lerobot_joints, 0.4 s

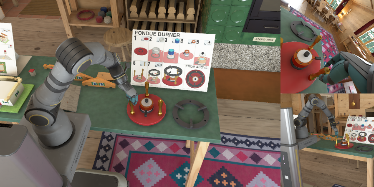R joints 81 33 52 122 111 -71 -35, 286 -261 108, 0 0 -100, -65 -76 0, 13, tips 12 21 104, 13 57 106, 5 37 56. Torso joints 572. Base. Camera -402 -422 936, 66 12 -74, 14 -99 -3
{"j1.pos": 80.5, "j2.pos": 33.3, "j3.pos": 52.5, "j4.pos": 122.0, "j5.pos": 111.3, "j6.pos": -70.7, "j7.pos": -35.3, "grip.pos": 16, "thumb_x.pos": 12.3, "thumb_y.pos": 21.0, "thumb_z.pos": 104.4, "index_x.pos": 13.5, "index_y.pos": 56.6, "index_z.pos": 105.5, "middle_x.pos": 5.5, "middle_y.pos": 36.7, "middle_z.pos": 55.8, "t1.pos": 571.7, "forward.pos": 0.0, "left.pos": 0.0, "turn_left.pos": 0.0}

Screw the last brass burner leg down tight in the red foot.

{"j1.pos": 87.2, "j2.pos": 26.1, "j3.pos": 55.7, "j4.pos": 132.2, "j5.pos": 100.3, "j6.pos": -56.8, "j7.pos": -46.1, "grip.pos": 0, "thumb_x.pos": 13.1, "thumb_y.pos": 27.8, "thumb_z.pos": 103.2, "index_x.pos": 13.3, "index_y.pos": 49.1, "index_z.pos": 103.8, "middle_x.pos": 5.5, "middle_y.pos": 36.5, "middle_z.pos": 62.3, "t1.pos": 572.1, "forward.pos": 0.1, "left.pos": 0.1, "turn_left.pos": 0.0}
